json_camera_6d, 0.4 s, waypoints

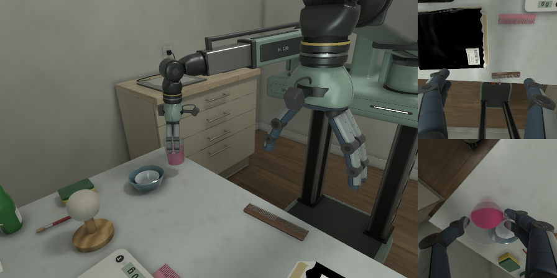R -116 15 864, -2 90 44, 6 44 -90, 61, tips 0 -40 145, 12 37 147, -12 38 147. L 159 30 409, 5 90 44, -68 -29 67, 126, tips 0 75 145, 12 -74 147, -12 -74 147. Camera 509, -5 -90 -44
{"right": {"position": [-0.116, 0.015, 0.864], "rotation": [0.998, -0.003, 0.063, 0.058, 0.437, -0.898], "gripper": 0.061, "thumb": [0.000, -0.040, 0.145], "index": [0.012, 0.037, 0.147], "middle": [-0.012, 0.038, 0.147]}, "left": {"position": [0.159, 0.030, 0.409], "rotation": [-0.728, 0.336, -0.598, -0.684, -0.291, 0.669], "gripper": 0.126, "thumb": [0.000, 0.075, 0.145], "index": [0.012, -0.074, 0.147], "middle": [-0.012, -0.074, 0.147]}}

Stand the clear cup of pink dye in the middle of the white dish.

{"right": {"position": [-0.189, 0.039, 0.814], "rotation": [0.999, -0.004, 0.054, 0.050, 0.431, -0.901], "gripper": 0.046, "thumb": [0.000, -0.026, 0.143], "index": [0.012, 0.026, 0.146], "middle": [-0.012, 0.027, 0.145]}, "left": {"position": [0.159, 0.030, 0.409], "rotation": [-0.728, 0.336, -0.598, -0.684, -0.291, 0.669], "gripper": 0.126, "thumb": [0.000, 0.075, 0.145], "index": [0.012, -0.074, 0.147], "middle": [-0.012, -0.074, 0.147]}}
